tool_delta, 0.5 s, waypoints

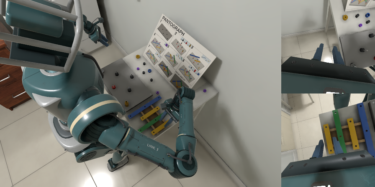R 91 858 325, -41 87 -28, -57 0 82, 31. L -253 815 861, 49 86 10, 18 1 -98, 31. Base. Camera 928, -3 87 50, 100 4 0

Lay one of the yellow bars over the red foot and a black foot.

R475499541501499501500 L500500500500500500500 B500500500
